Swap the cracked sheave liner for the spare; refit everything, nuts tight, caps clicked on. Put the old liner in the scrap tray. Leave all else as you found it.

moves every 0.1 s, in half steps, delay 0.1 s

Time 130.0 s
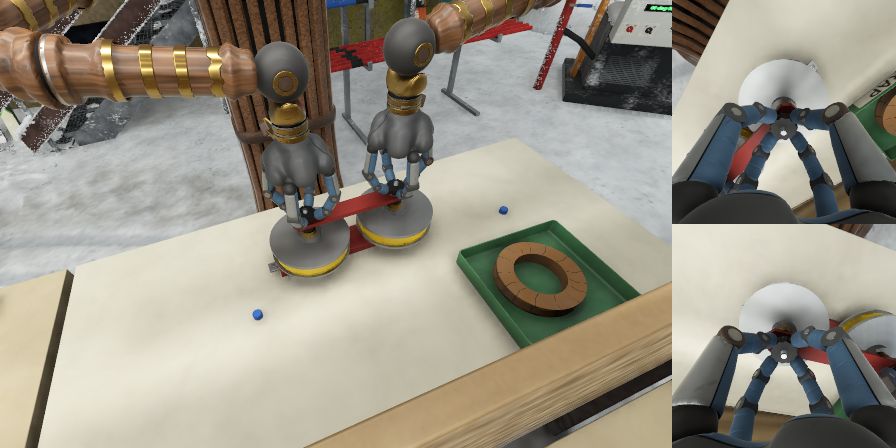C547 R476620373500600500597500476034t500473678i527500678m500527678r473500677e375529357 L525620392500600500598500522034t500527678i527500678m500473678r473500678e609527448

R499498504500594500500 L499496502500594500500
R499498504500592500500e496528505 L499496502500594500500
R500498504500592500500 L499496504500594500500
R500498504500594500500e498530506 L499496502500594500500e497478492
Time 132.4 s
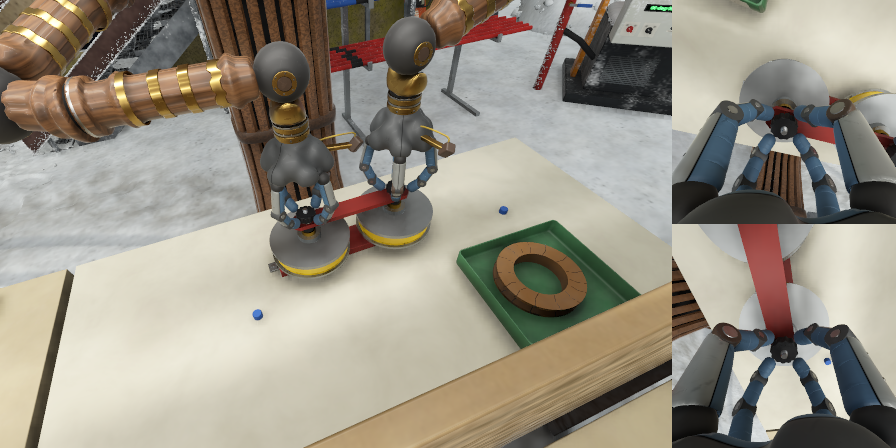C547 R476620373500600500451500413047t500467678i533500679m500533679r467500679e373549362 L525620392500600500495500400047t500534679i533500679m500467679r467501678e607514445

R499498502500406500500r499500500e504464489 L499498504498406499500
R499500502500406500500 L499498502498406499500e502518501
R499498502501406498500 L499500502500408500500
R499498502502408501500e507468492 L497500501500408500500
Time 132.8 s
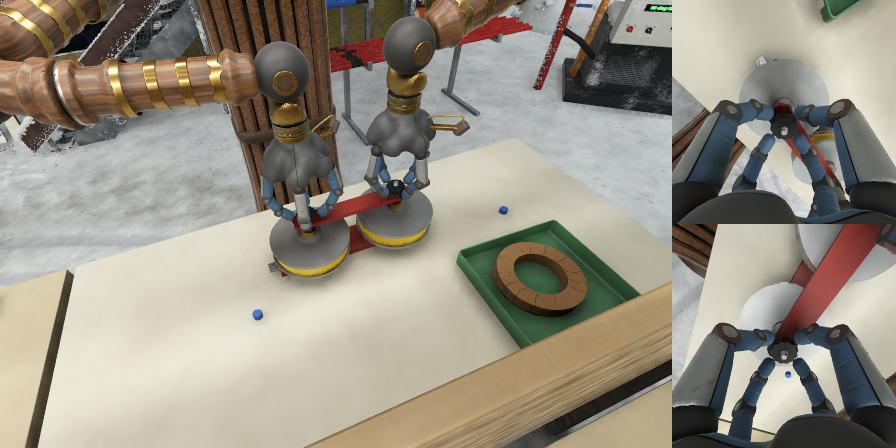C547 R476620373500600500520500402047t500467678i533500679m500534679r467500679e373540359 L525620392500600500562500422048t500534679i534500679m500466679r467501678e608518446

R499498502500408500500t500499500 L497498501500406500500
R499498502500406500500 L499498502500406500500e499524502
R499498502500406500500e505470493 L499500504500406500500
R499498502500408500500 L499498502500408500500
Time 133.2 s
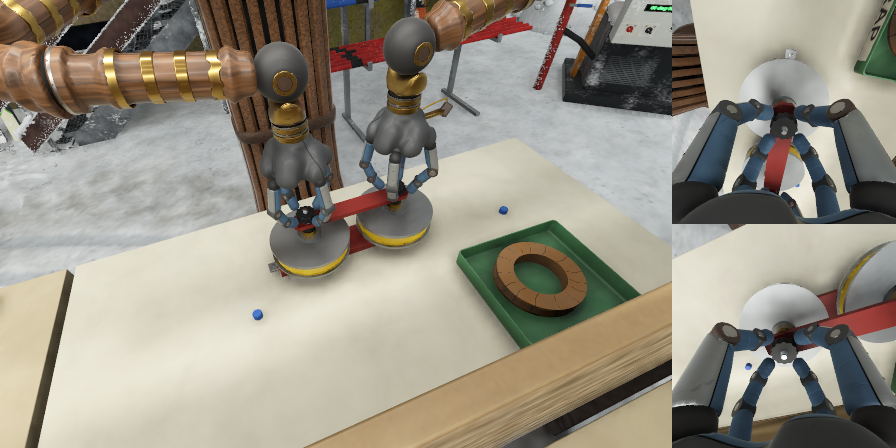C547 R476620373500600500580500439048t500466678i533500679m500534679r466500679e374534358 L525620392500600500598500482048t500534679i534500679m500466679r467501678e609523447

R499498502500408500500e508472495 L499500502500408500500e500526504
R499498502500406500500 L499500502500406500500
R497498501500406500500 L499498502500406500500
R499500502500406500500e510476495 L499498502500406500500e499528504
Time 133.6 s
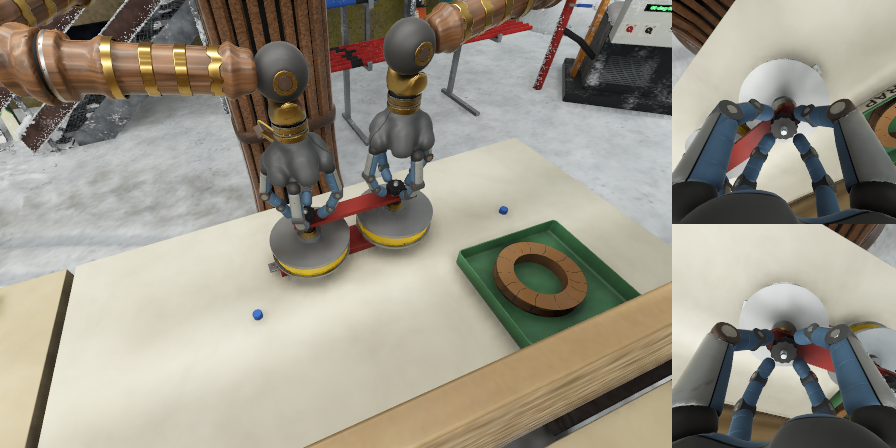C547 R476620373500600500600500506048t500466678i533500679m500534679r466500679e375527357 L525620392500600500586500551048t500534679i534500679m500466679r467501678e610528449

R499498502500406500500 L499500502501408498500
R499498502500408500500 L499500502500408500500
R499498502500408500500e510478497 L499498502500406500500e498530506
R499498502500406500500 L499498504500406500500
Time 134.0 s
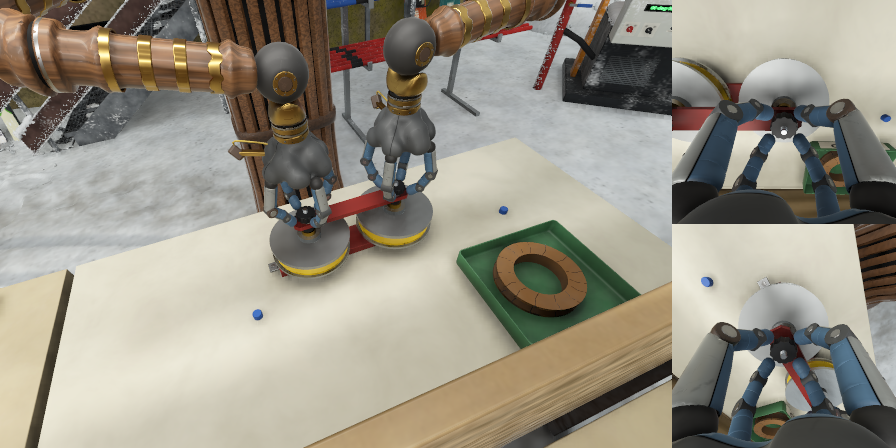C547 R476620373500600500572500570048t500466678i533500679m500534679r466500679e377522356 L525620392500600500532500595048t500534679i534500679m500466679r467501678e610535451

R499498502500406500500e510478497 L499498504498406499500e494530504
R499498502500408500500 L499500504500408500500
R499498502498408499500e510480497 L499498502500408500500e493536506
R499500504500406500500 L499500502500406500500e492532503
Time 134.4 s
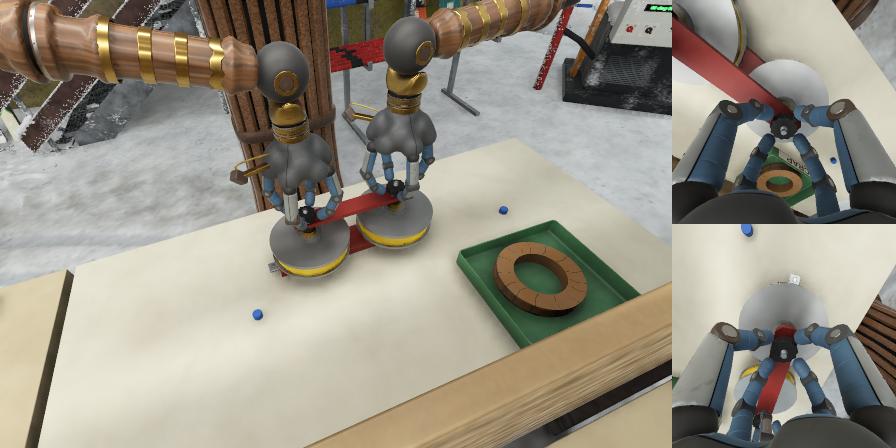C547 R476620373500600500517500599048t500466678i533500679m500534679r466500679e379517356 L525620392500600500471500596048t500534679i534500679m500466679r467501678e609542453

R499498502500406500500 L497498501500406500500
R499498502500406500500 L499500502500406500500
R499498502500406500500t500503500i496500500m500496500r504500500e507484498 L499500502499408497500t500495500i496500500m500506500r503499501e493538508
R499498502500408500500m500495500r505500500 L499498502499408497500i495500500r504499501
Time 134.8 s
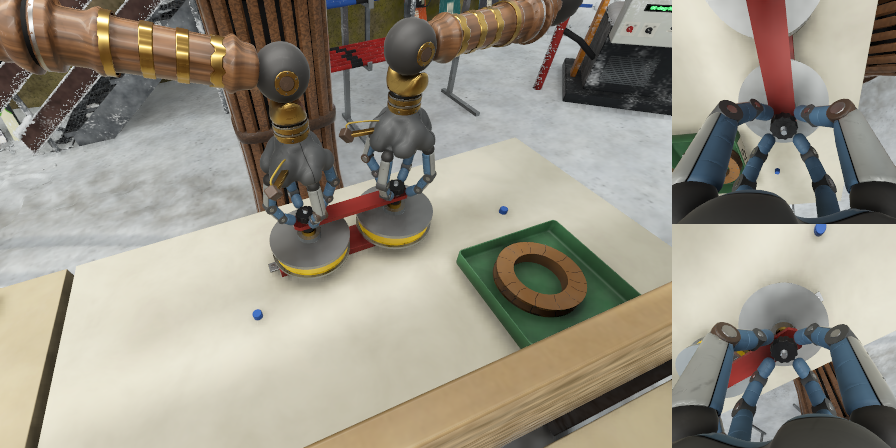C547 R476620373500600500448500585048t500466678i533500679m500534679r466500679e380513356 L525620392499600500415499553048t500534679i534500679m500466679r467501678e608550455

R499498502500410500500t500504500i495500500e506484500 L499498502500410500500t500495500m500506499e489536506
R499500504501418498500t500504501i495500500m500495500r505500500 L499500502500418500500t500496500i495500500r505500500
R499498502501440498500 L499498502500440500500t500496498i495500498m500506497r506500497
R497498501500496500500t500499500i498499499m500499499r501500499e503498499 L497498503498494499500t500491496i489500495m500513494r512501494e499500497
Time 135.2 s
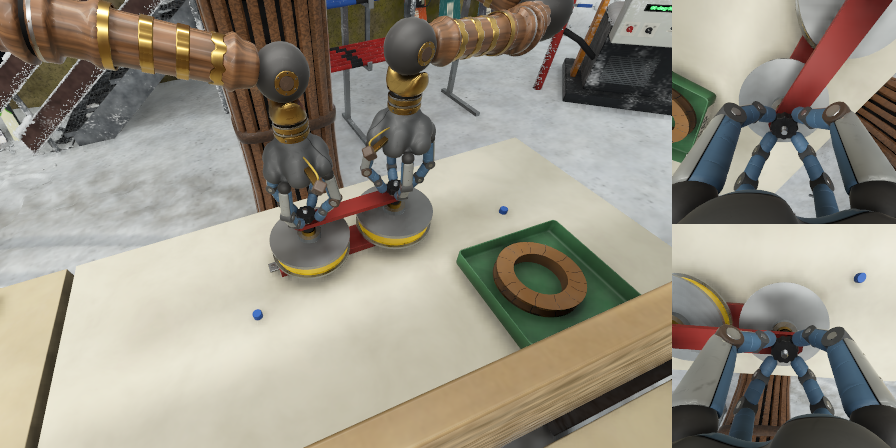C547 R476620373500600500404500529038t500471679i529501679m500529679r472500679e381510356 L525620392500600501402500483038t500529680i529500679m500472679r471500680e606558456

R499498502500548500500t500504497i492499496m501492496r507500496e503504499 L499500502498548499500t500488493i483500491m500519491r517501491e507472492
R499500502500578500500t500508495i486500493m501486493r514500493 L499498502500578500500t500489494
R499500502500590500500t500511495i482501491m500483492r517500492 L499498502500590500500i485500492r515500492
R499498502500594500500t500509496e496518499 L497496501500594500500m500517492e508458486
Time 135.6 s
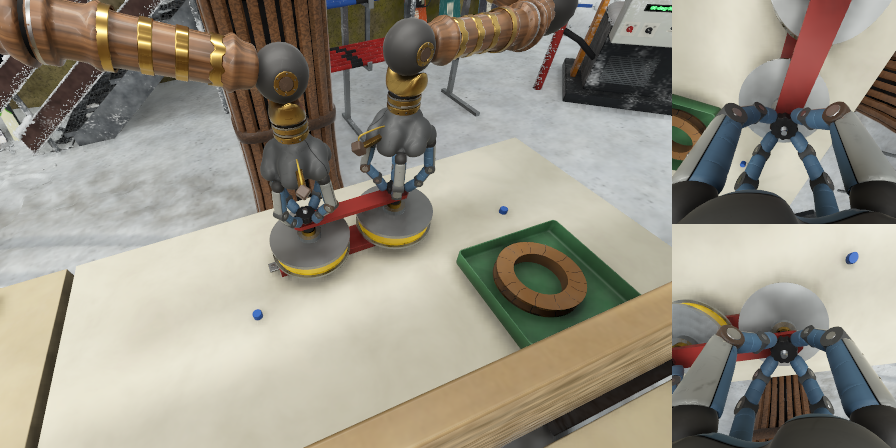C547 R476620373500600500422500562035t500472677i528499678m501527678r474500678e381510356 L525620392500600500402500520034t500527678i527500678m500473678r473500678e607555456

R499498502500594500500 L499496502500594500500
R499498502500594500500 L499496502500594500500e507458488
R499498502500594500500 L499496504500594500500
R499498504499594502500e498520499 L499498504500594500500
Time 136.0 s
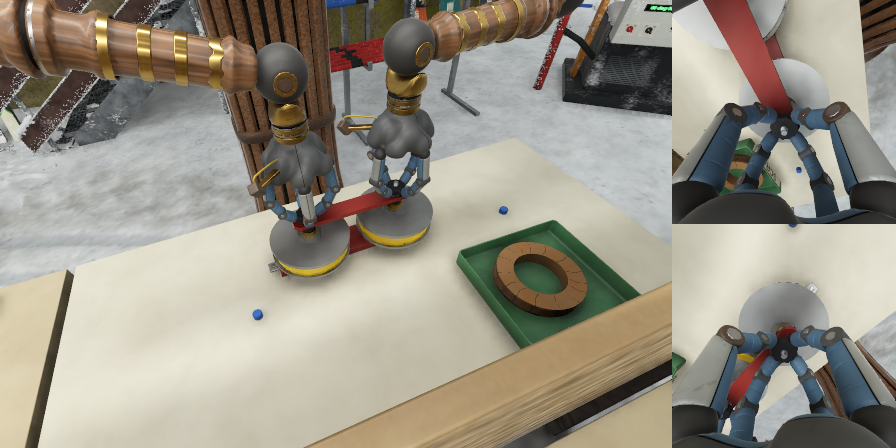C547 R476620373500600501482500598034t500473677i527499678m501526678r474501678e379515356 L525620392500600500439500579034t500527678i527500678m500473678r473500678e609546453

R499498504499594502500 L499496502500594500500
R499498504500592500500e497518501 L499496502502594501500e501464487
R499498504500592500500 L499498502502594501500
R499498504500594500500 L499496502500592500500e500468489
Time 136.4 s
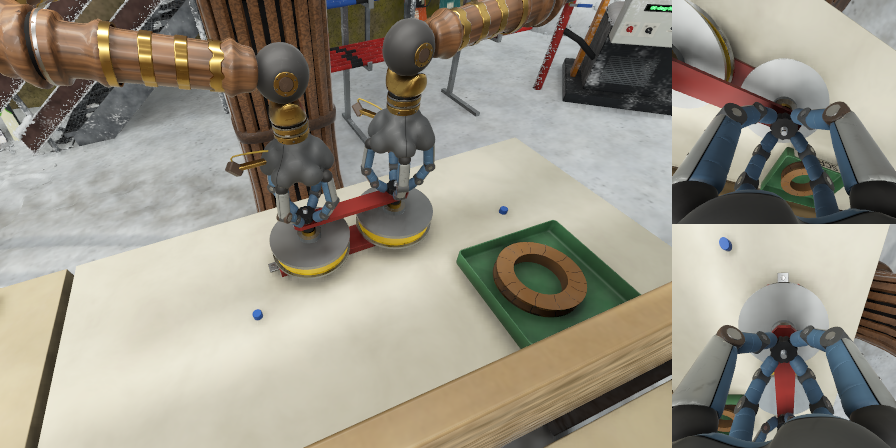C547 R476620373500600500542500591034t500472678i527499678m500526678r474500678e378519356 L525620392500600500497500600034t500527678i527500678m500473678r473500678e609539451

R499498504500594500500 L499496504500592500500
R499498504500594500500e497522501 L499496502500594500500e496470488
R499498504500594500500 L499496502500594500500
R499498504500594500500 L499496502500594500500r514499494e499470491
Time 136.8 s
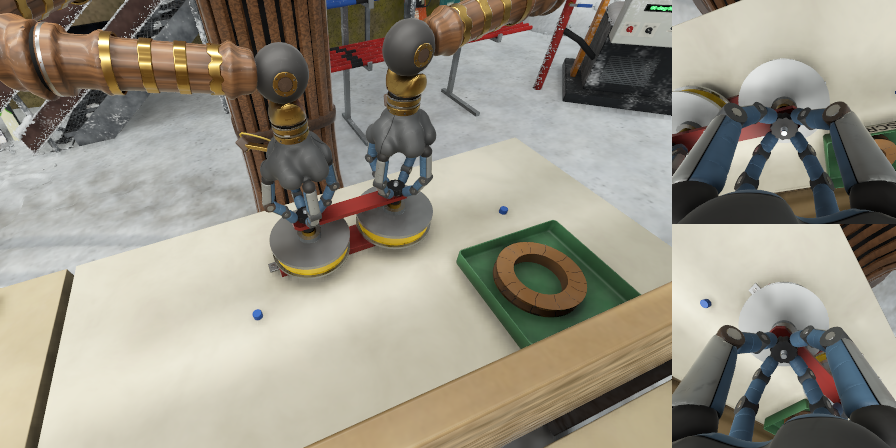C547 R476620373500600500591500541034t500473678i527499678m500526678r474500678e376524357 L525620392500600500563500578034t500527678i527500678m500474678r473500678e610532450

R499498504500594500500 L499496502500594500500
R499498504500594500500e497526503 L499496502500594500500
R499498504500594500500 L499498502500594500500
R499498504502592501500e498530506 L499498502500594500500e498474489
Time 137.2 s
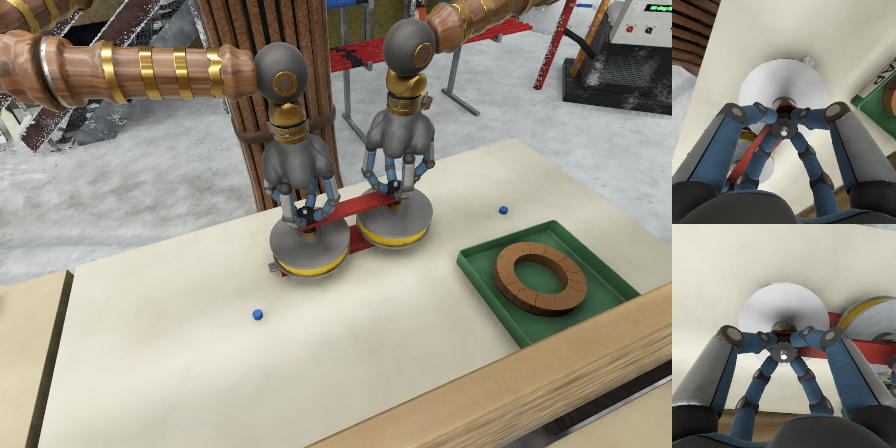C547 R476620373500600499593500462034t500473678i527499678m500526678r474500678e375530357 L525620392500600500600500508034t500527678i527500678m500474678r473500678e609526448

R499498504500592500500 L499496502500594500500
R499498504500594500500e498530506 L499496502500592500500
R500498504501594498500 L499496502500592500500
R500498504500594500500e498530506 L499498502500594500500e494476489
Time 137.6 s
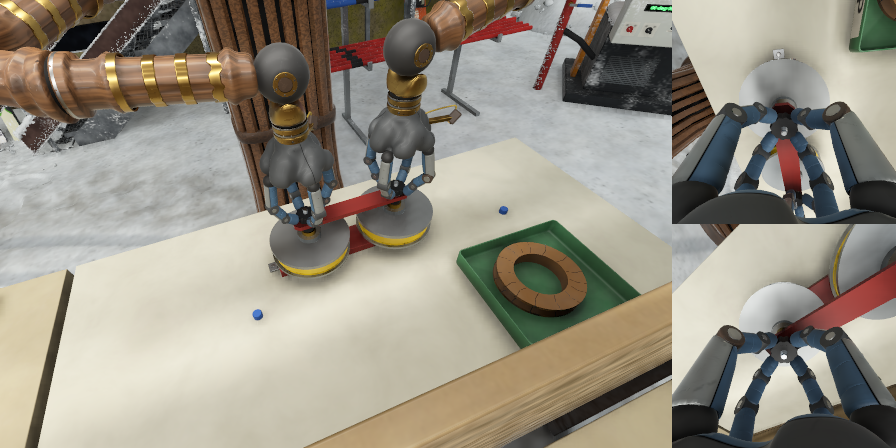C547 R476620373500600500545500411034t500473678i527499678m500526678r474501678e374536359 L525620392499600500581501441034t500527678i527500678m500473679r473500678e609521447

R500498504500594500500 L499498502498594499500
R500498504500594500500 L499496502498594499500
R500498504500594500500e496538509 L499496502500594500500e492482493
R500498504500594500500 L499498502500594500500
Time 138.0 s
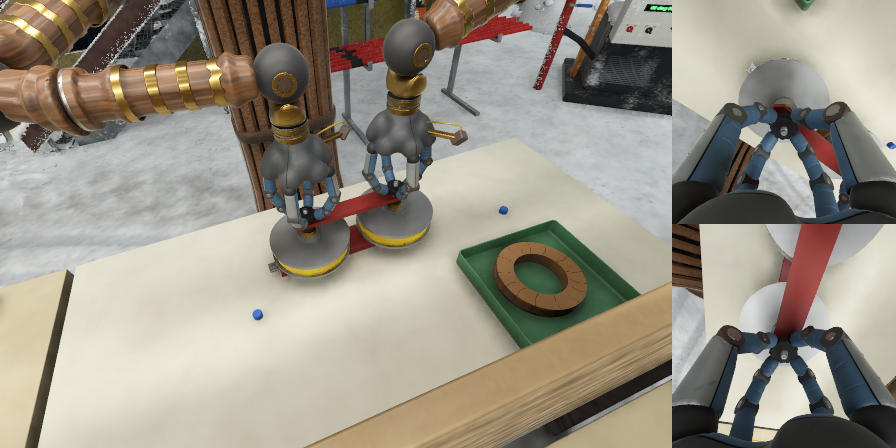C547 R476620373500600500484500401034t500473677i527499678m500527678r474501678e373544360 L525620392500600500531500405034t500527678i527500678m500473678r473500678e608516445

R499498504498592499500i484502492m499484492r516499492e500536511 L499496502500594500500e493482491
R499498504498588499500t500504498i492501496m499492496r508499496 L499496502500588500500t500494498i492500497m500509496r507499497
R501498503500578500500t500501500i499500500m499500500r500501500e501532509 L499498502498578499500t500499500i500500501m501500500r501500500
R501498503500556500500t500499500i501500500m500501500r499500500 L499496502498556499500t500501500i501500500m500499500r499500500
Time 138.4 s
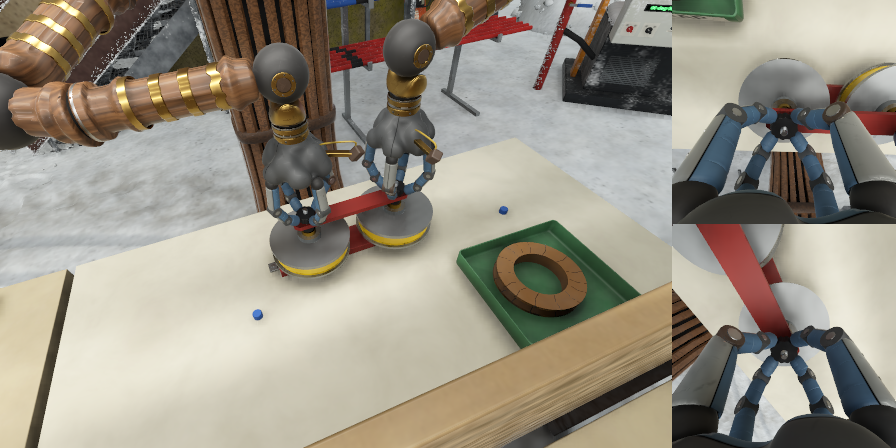C547 R476620373500600500420500440035t500473678i528499678m500527678r474500678e372552363 L525620392500600501456500410035t500528678i527500678m500473679r473500678e607512444

R501498503500526500500t500498500i501500500m500501500r498500500 L499498502500526500500t500502500i501500500m500499500r499500500
Rt500498500i502500500m500502500r498499500 Lt500502499i502500499m500499499r498500499
Rt500497500i502500500r497500500 Lt500503499i503500499m500498499r498500499
Rt500498500m500502500r498500500 Lm501497499r497500499
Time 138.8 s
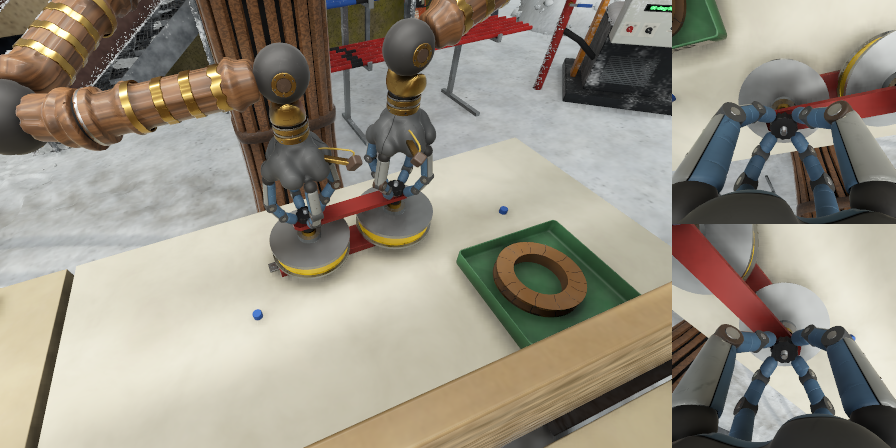C547 R476620373500600500410500456040t500470678i530499679m501530679r471501678e373555364 L525620392500600500440500420040t500530678i530500678m500471679r470500678e606511444

R499498502498498499500t500499500 L499498502500498500500r498500500
R497498501498476499500i502500500m500502500r498500500 L499498502500476500500t500501501m500497501r498500501e497504497
R497498501500448500500t500499500i502501500m499502500 L499498502500446500500t500501501i501500501m500498501r498500501
R499498502500426500500t500498501i502501500m499502500r497499501e502466488 L499498504500426500500t500501501i501500501e502514501
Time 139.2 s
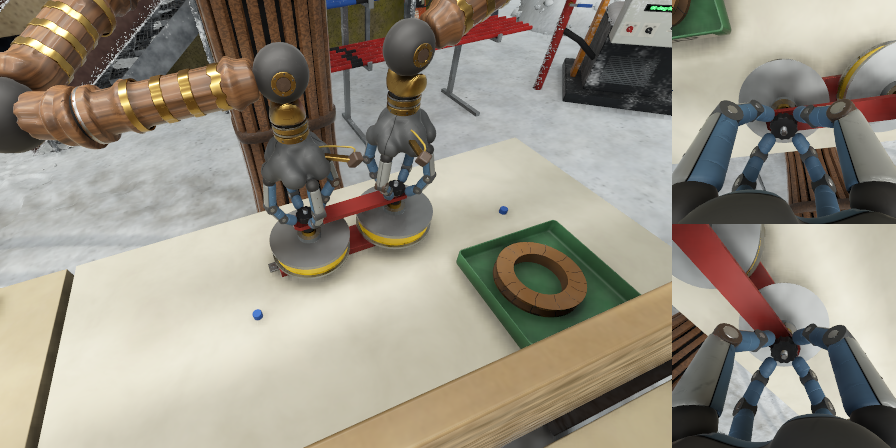C547 R476620373500600500417500444043t500469678i532499679m501531679r469501678e373554364 L525620392500600500451500413045t500532678i532500678m500468679r468500678e606511444

R501500503500412500500 L499500504500414500500t500501500i502500501m500499500
R499498504500406500500m500501500e502460488 L499498502498408499500t500501500r499500500e503518503
R499498502500406500500t500499500i501500500m500501500 L499498502498406499500
R499498502500408500500e506464490 L499498502500406500500e504520501
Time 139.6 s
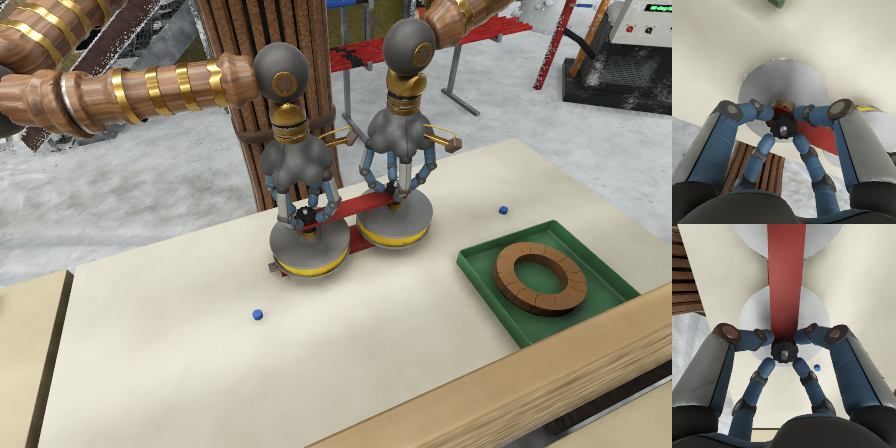C547 R476620373500600500469500405047t500467679i533500679m500533679r467500679e373546361 L525620392500600500515500401047t500533679i534500679m500467679r467500679e607514445

R499498502502408501500 L499500502500406500500
R499498502502406501500e505468491 L499500502500406500500
R499500502500406500500 L499500502500406500500
R499498502500406500500e505470493 L499498502500408500500e504520501
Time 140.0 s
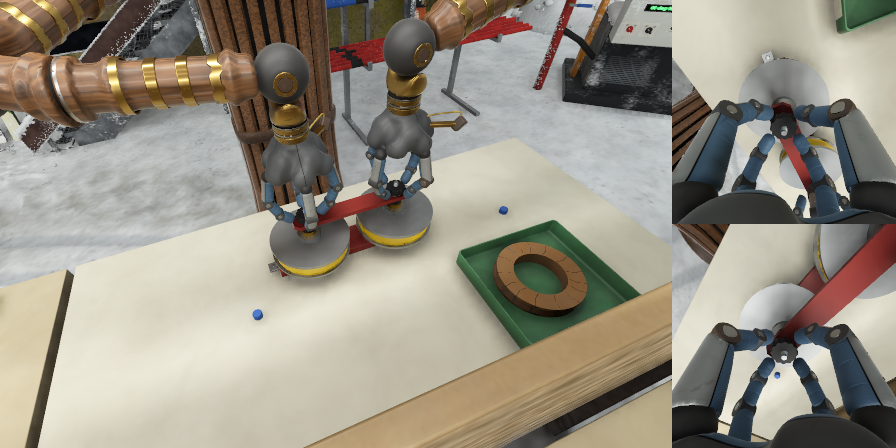C547 R476620373500600500539500408048t500466679i534500679m500534679r467500679e374538359 L525620392500600500576500436048t500534679i534500679m500466679r466500679e608519446

R499498504500406500500 L499498504500408500500
R499498502500408500500e505470493 L499498502501406498500
R499498502500408500500 L499500502500406500500
R500498500500406500500e508470495 L499500502500406500500e499524502
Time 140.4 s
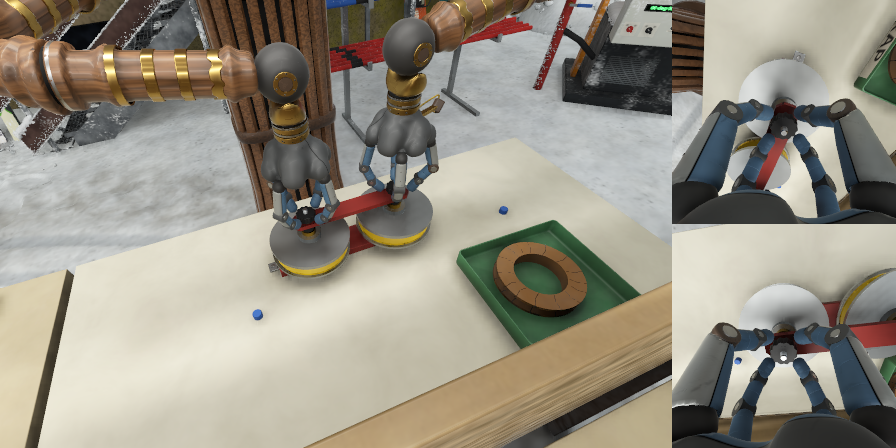C547 R476620373500600500590500456048t500466679i534500679m500534679r467500679e375532358 L525620392500600500600500501048t500534679i534500679m500466679r466500679e609524447

R499500502500406500500 L499500502500406500500
R499498502500408500500 L499498502500408500500
R499498504500408500500e508476497 L499498504500408500500e502528507
R499498502500406500500 L499498504500406500500
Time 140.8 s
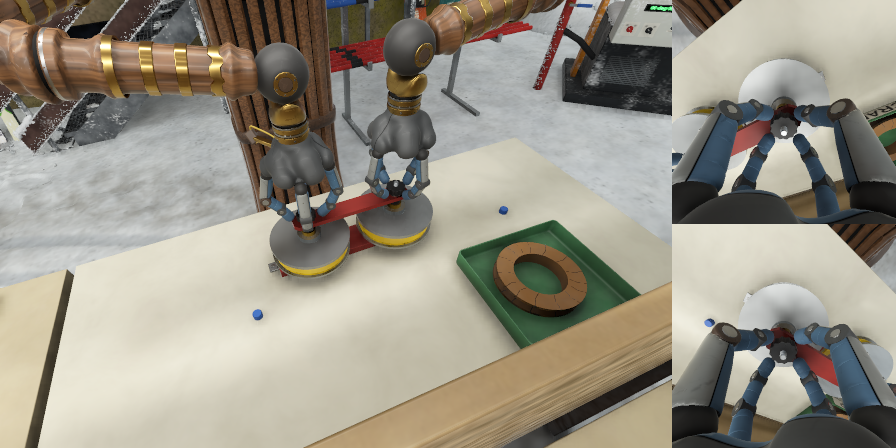C547 R476620373500600500597500525048t500466679i534500679m500534679r467500679e376526357 L525620392500600500575500566048t500534679i534500679m500466679r466500679e610530449

R499498502500406500500e510476497 L499500502500406500500e497528503
R499498502500406500500 L500500500500408500500
R499498502500406500500e508476497 L499498502500408500500
R499500502500408500500 L499498504501406498500
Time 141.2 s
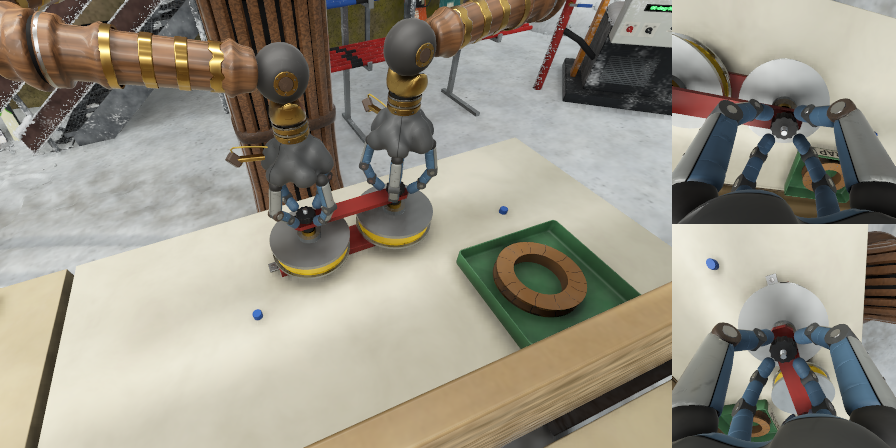C547 R476620373500600500556500583048t500466679i534500679m500534679r467500679e378520356 L525620392500600500513500599048t500534679i534500679m500466679r466500679e610536451

R499498502500408500500 L499498504500406500500e492532503
R497498501500406500500 L499500502498406499500
R499498502500406500500e509482499 L499500502498408499500e492534505
R499498504500408500500 L497498501500408500500
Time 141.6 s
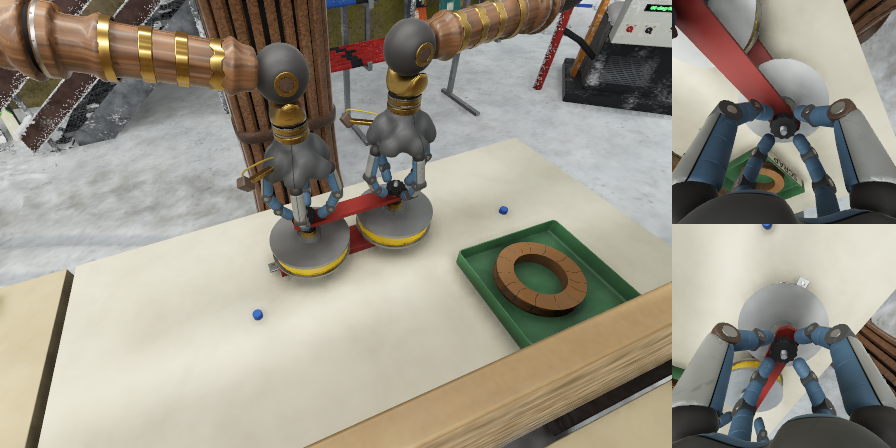C547 R476620373500600500488500599048t500466679i534500679m500534679r467500679e379516356 L525620392500600500445500583048t500534679i534500679m500466679r466500679e609543453

R499498502498408499500e509482499 L499498502500406500500e490536505
R499500502500406500500t500504500i495500500m500495500r506500500 L499500504500406500500t500496500i495500500m500505500r505500500
R499498502500406500500e509484499 L499498502498408499500e492538510
R499498502500410500500t500504500i495500500m500495500 L499500502501410498500t500496500m500505500
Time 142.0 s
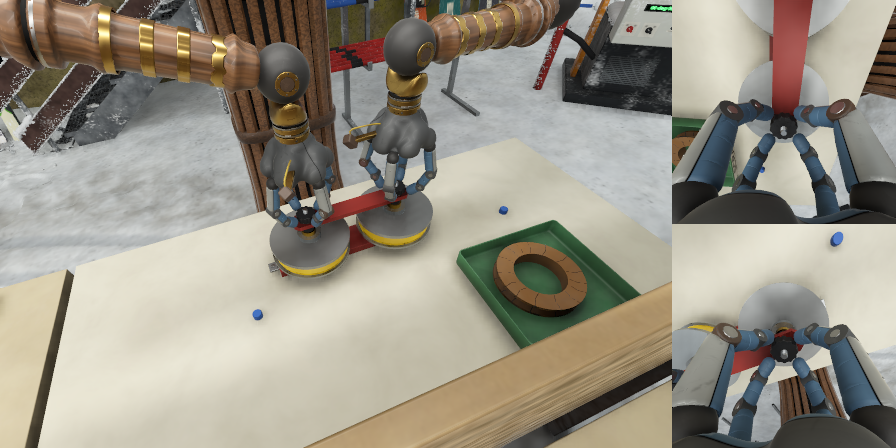C547 R476620373500600500432500574047t500467679i533500679m500533679r467500679e381511355 L525620392500600500406499535047t500533679i533500679m500467679r467500679e608552455

R499498502500420500500t500504500i495500500m500496500r504500500 L499500502501418498500t500496500i495500500m500504500r505500500e488534504
R497498501501444498500t500502499i495500498m500496498r505500498 L497500501500444500500t500498499i496500498m500504498r504500498
R497498501501500498500t500506497i489500495m500490495r511500495 L499498502498502499500t500494497i489500495m500511495r510500495
R499500502500552500500t500510495i483499491m501484492r517501491e500508500 L499498502498552499500t500489494i483500491m500517491r516500491e507474492
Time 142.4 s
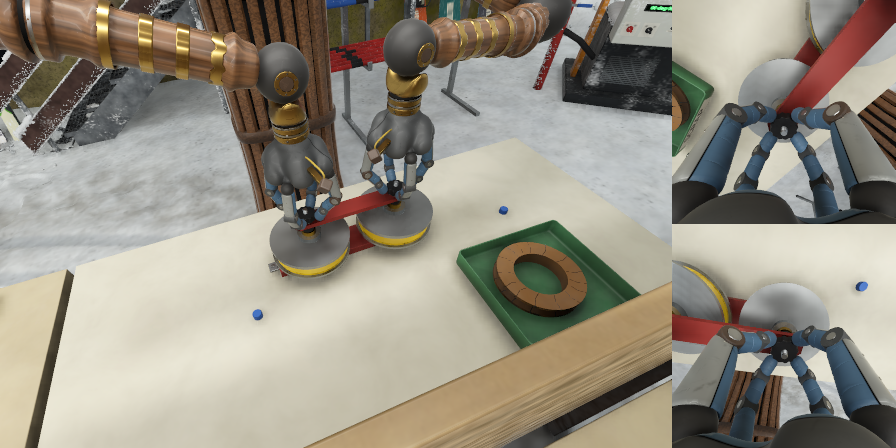C547 R476620373500600500403500525038t500471679i529500679m499528679r472500679e382509356 L525620392500600501402500479037t500529678i528500679m500472679r472500679e606559457

R499498502500580500500t500511495i483501491m500484492r518500491 L497498501500580500500r516500492
R499498502500592500500r517499491 L499496502500592500500i484501492e510458487
R499498502500594500500t500509495 L499496502500594500500
R499496504500594500500e498516499 L499496504500594500500r515498493e505460487
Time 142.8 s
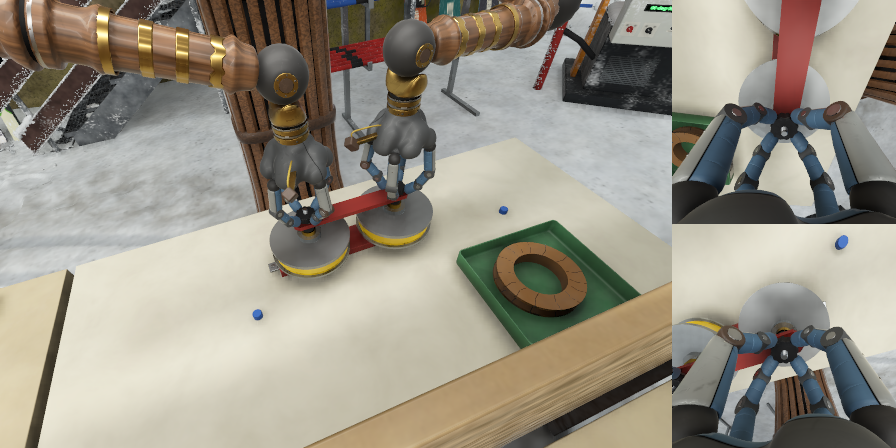C547 R476620373500600500429500570035t500473678i528499678m501527678r474501678e381511356 L525620392500600500405500530034t500527678i527499678m499474678r473501678e607552455

R499496504500594500500 L499496504500594500500
R499498502499594502500i484502492m499485493 L499496504500594500500e504462489
R499496504499594502500 L499496502500594500500
R499496504500594500500e496518500 L499496502502594501500e502464488
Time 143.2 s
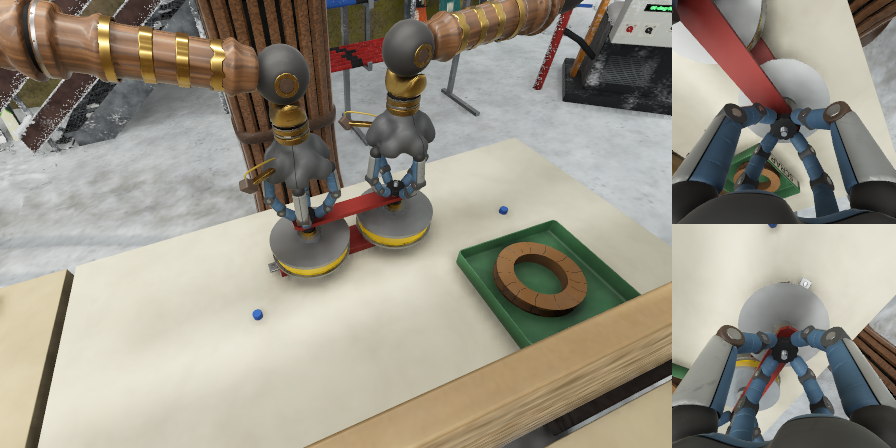C547 R476620373500600500501500600035t500473677i528499678m500527678r474500678e379515356 L525620392500600500456500590034t500527677i527499678m500473678r473500678e609544453

R499498504500594500500 L499496502502592501500
R497498503500594500500 L499496502500592500500e502466490
R497496503500592500500 L499496502500594500500
R499496504500592500500e499522502 L499496504500594500500
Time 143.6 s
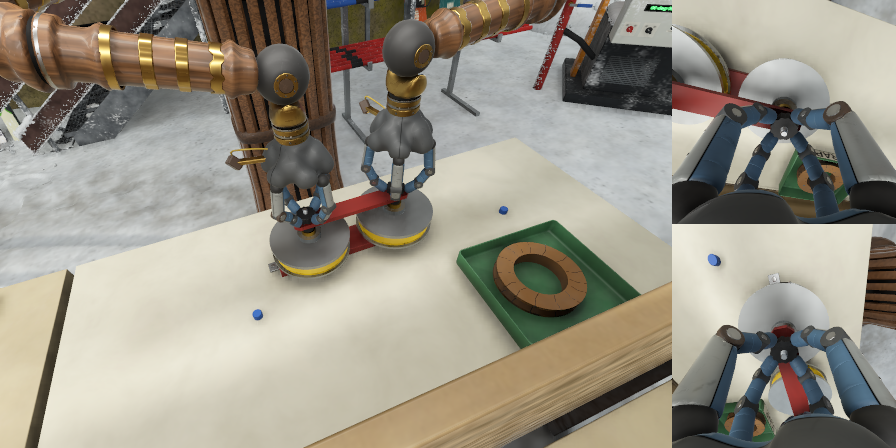C547 R476620373500600500566500575035t500472677i528499678m500527678r474500678e378520356 L525621392500600500525500597034t500527677i527499678m500474678r473500678e609536451

R499498504500594500500 L499496502500594500500i485502493m502515493
R499496504500594500500e497522503 L499496502500594500500e498468489
R499496504500594500500 L499496502500594500500
R499498504500594500500 L499496502500594500500
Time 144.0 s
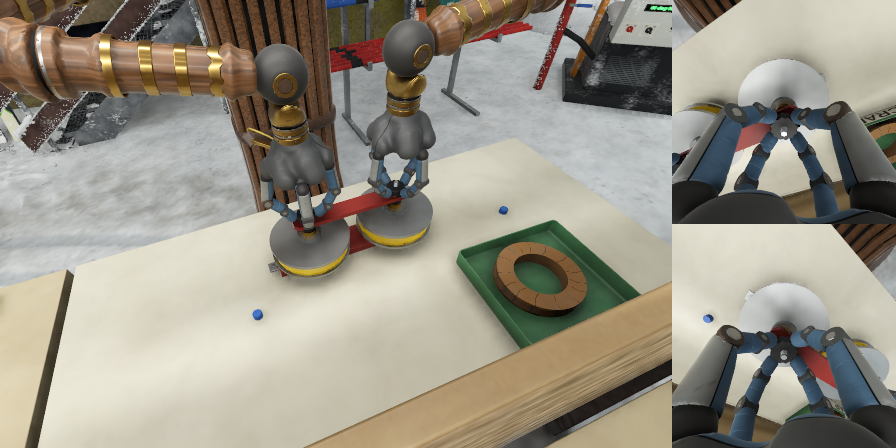C547 R476620373500600500599500513035t500473677i528499678m500527678r474500678e376525357 L525621392500600500583500556034t500527678i527500678m500474678r473500678e609530449

R499496504500594500500t500509496i484503492m499485493r517498492e499526504 L499496502500594500500e497472490
R499496504500594500500 L499496502500594500500
R499498504500594500500e500528504 L499496502500592500500
R500498504500594500500 L499496502500592500500
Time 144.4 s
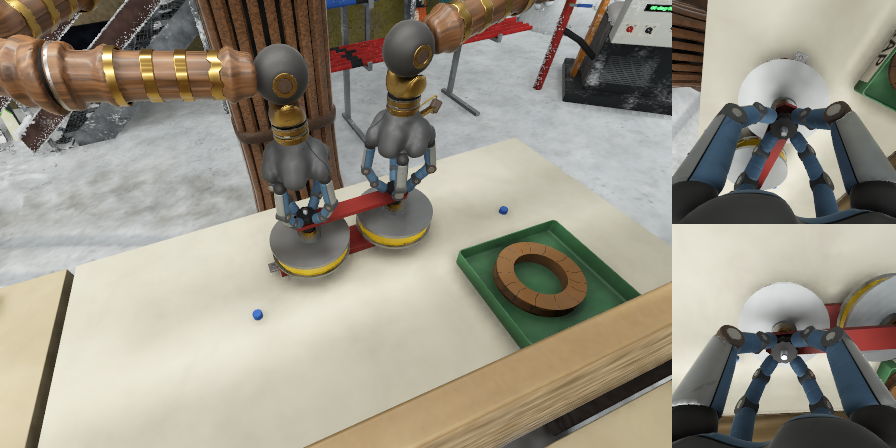C547 R476621373500600500583500445035t500473677i528500678m500527678r474500678e375531358 L525621392500600500599500488034t500527678i527500678m500473678r473500678e609524447

R500496504500592500500e498532506 L499496502500594500500i484502492m500515493e497476490
R500498504500592500500e496530505 L501496503500594500500
R499498504500594500500 L499496502500594500500
R500496504500594500500e497534507 L499496502500594500500e495480492
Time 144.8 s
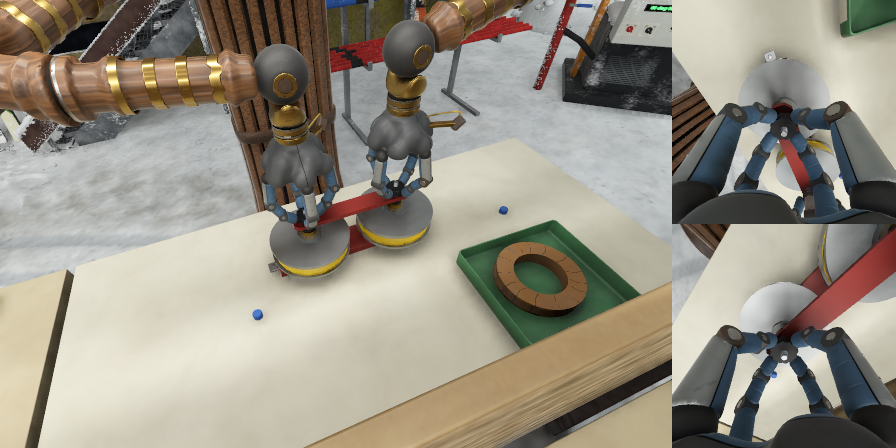C547 R476621373500600500536500407035t500473677i527500678m499527678r474500679e374538359 L525621392500600500574500433034t500527677i527500678m500473678r473500678e608519446

R500498504500594500500 L499496502500594500500
R500498504501594498500e496534509 L499496502500594500500
R500496504501594498500 L499496502499594502500e494478493
R499498502500592500500t500508496i485502492 L499496502499594502500t500491496
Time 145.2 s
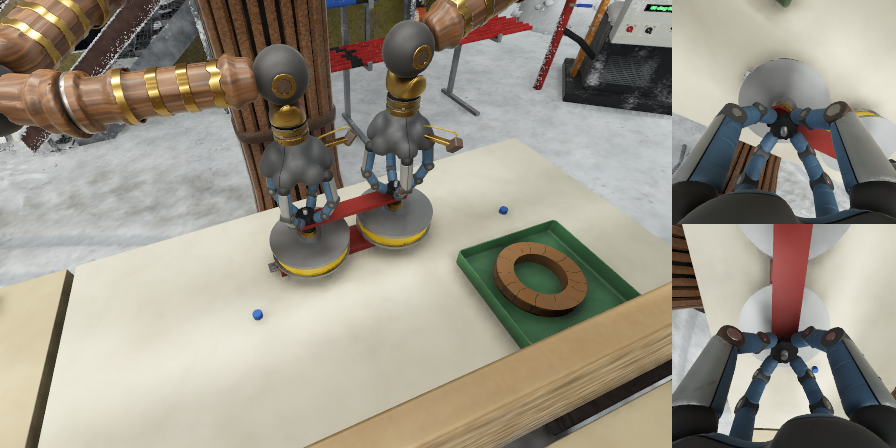C547 R476621373500600500465500406035t500473677i527500678m499527678r474500679e373545361 L525621392500600501512501401034t500527677i527500678m500473678r473500678e607515444

R501498503500586500500t500504498i493501497m500493497r508499496 L499496502498586499500t500496498i492501497m500507497r507500497
R501496503500578500500t500500499i500501500m500501500r499500500e503530510 L499496502498576499500t500501500i500500501m500500501r500500501
R499498502498554499500t500499500i501500500 L499496502500554500500i501500500m500499500r499500500
R499498502498522499500t500499500i501500500m500502500r498500500 Lt500501500i502500500m500498500r499500500
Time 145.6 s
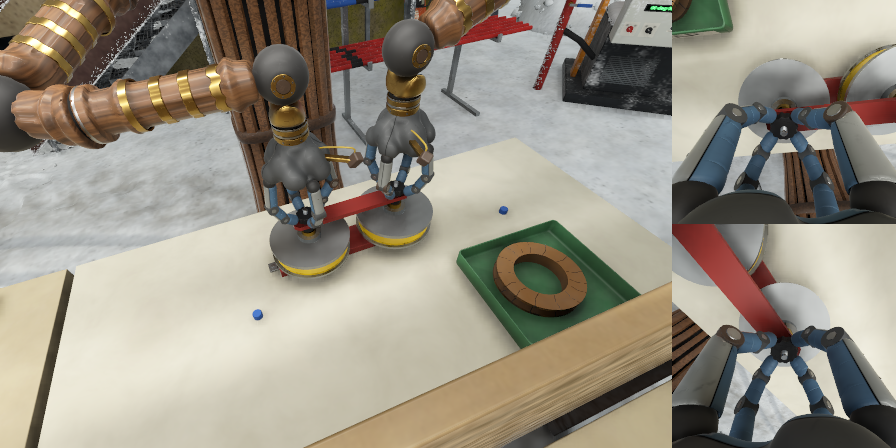C547 R476620373500600500413500451037t500472678i529500679m500528679r472500679e372553363 L525620392500600500444500417037t500528678i528499679m500472679r472500679e606511444

Rt500498500i502500500m500502500r498500500 L499500502500504500500t500502500i502500499m501498499r498499499
Rt500497500i503500500m500503500r497500500 Lt500503500i502500499m501498499r498499499
hold
R499498504500496500500i503500500m500503500r496500500 L499498502500494500500t500501500i503500500m500497500r497500500
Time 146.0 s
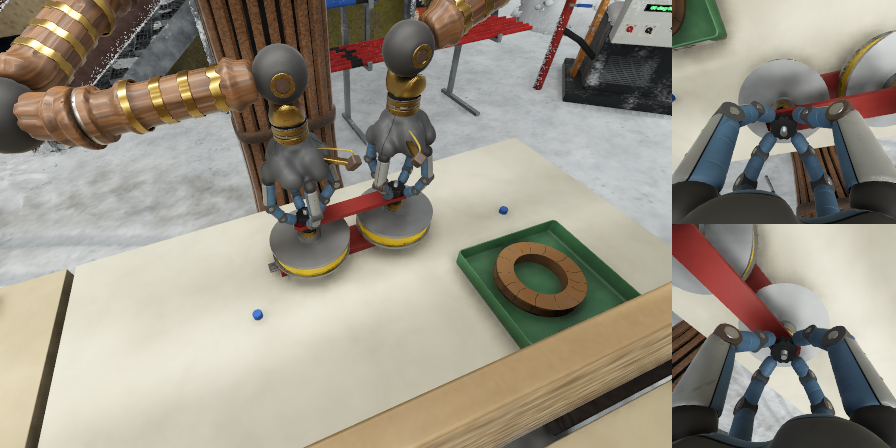C547 R476620373500600500410500455041t500470678i530500679m500530678r470500679e372554364 L525620392500600500440500420041t500530678i530499678m500470678r471500678e606510443

R500498504500470500500t500499501 L499498502500470500500t500501501
R501498503500442500500t500498501m500502500 L499498502500442500500t500502501i502501501m500497501r497500501e502508501
R499500502500422500500i501500500 L500500504500422500500
R497500501500412500500e503460486 L501500503500412500500
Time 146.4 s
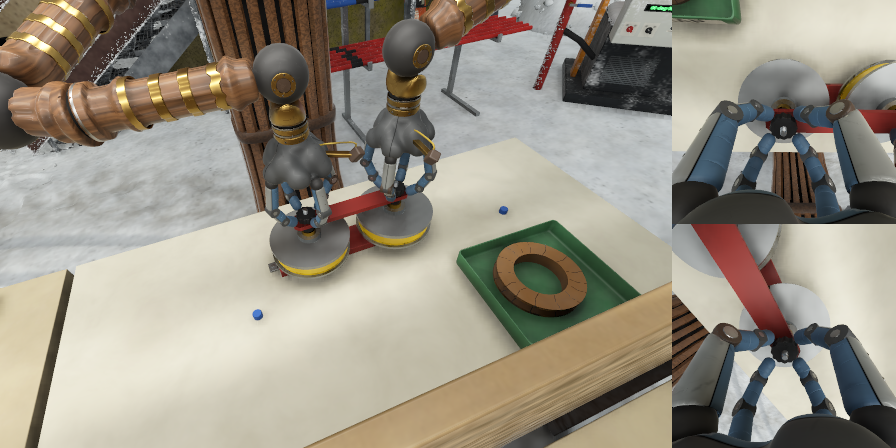C547 R476620373500600500423500437046t500467678i533500679m500533678r467500679e372552363 L525620392500600500460500408045t500532679i533499678m500468678r468500678e606511444

R499498502500408500500 L499498502498408499500i501500500e503520503
R499496502500406500500 L497496501498406499500
R499498502500406500500 L499498504500406500500e503518503
R499500502500406500500 L499500502500406500500
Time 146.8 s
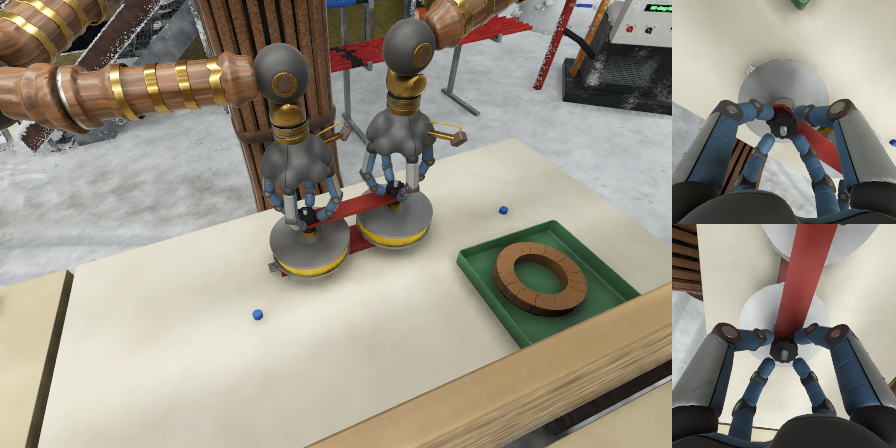C547 R476620373500600500490500400048t500466679i534500679m500533679r466500679e373543360 L525620392500600500536500407047t500533679i534500679m500467679r467500679e608515445

R499498502500408500500e504466491 L499498502500408500500
R499498502500408500500 L499500502500408500500
R499498502500406500500 L499500502500406500500e501520503
R499498502500406500500 L499500504500406500500
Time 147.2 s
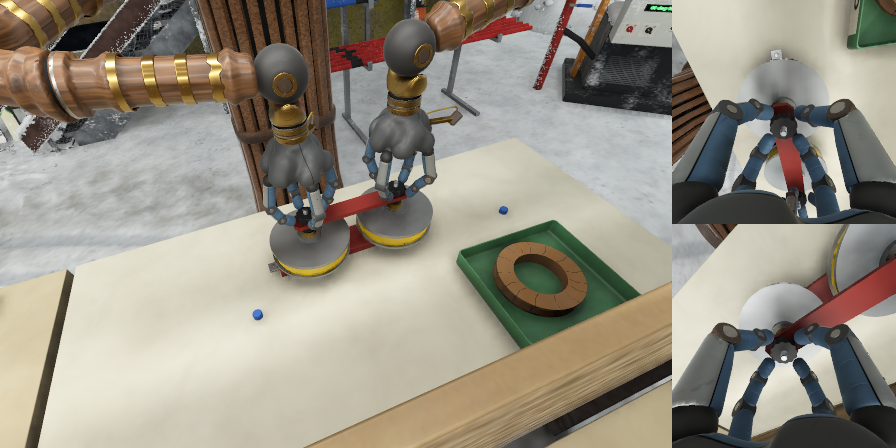C547 R476621373500600500557500418048t500466679i534500679m500533679r466500679e374536359 L525621392500600500588500453047t500533679i534500679m500467679r467500679e609520447

R499498502500406500500e511470494 L499498502501408498500
R499498502500408500500 L499498502500408500500
R499498502500408500500e508472495 L499498502500406500500e500526504
R499498502500406500500 L499500502500406500500
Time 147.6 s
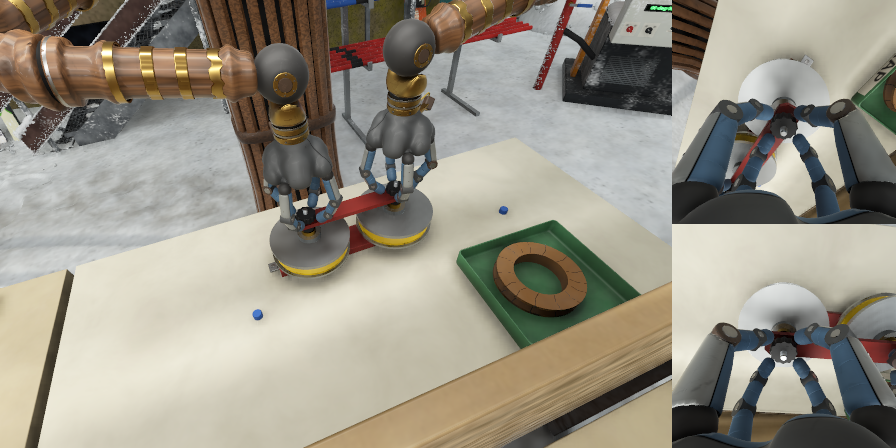C547 R476621373500600500597500476048t500466679i534500679m500533679r466500679e375529357 L525620392500600500597500522047t500533679i534500679m500467679r467500679e609525448

R499498502500406500500 L499498502500406500500
R499498502500408500500e510476495 L499498504500406500500e497526503
R499498502500408500500 L499498504500408500500
R499498502500406500500e514478497 L497500501500408500500
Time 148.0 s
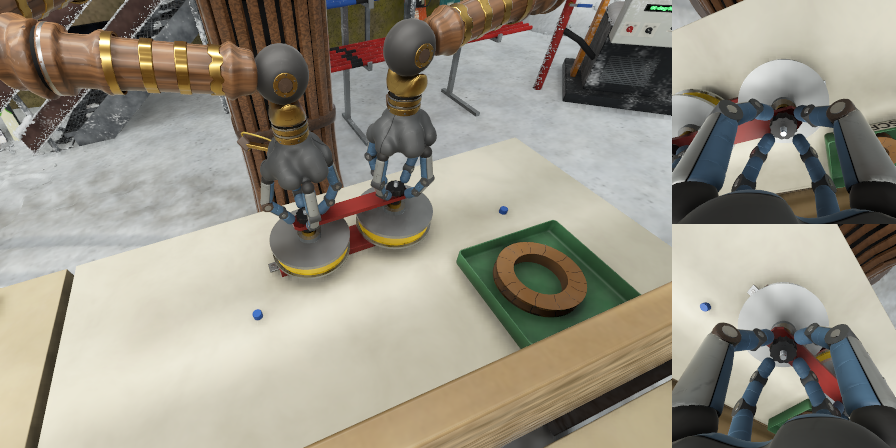C547 R476620373500600500589500545048t500466679i534500679m500533679r466500679e376524356 L525620392500600500559500581047t500533679i534500679m500467679r467500679e610531450

R499498502500406500500 L499500502500406500500
R499498502500406500500e510478497 L499498502500406500500e496530505
R499500502500406500500 L499498502501408498500
R497498501498408499500e507480498 L499500502499408497500
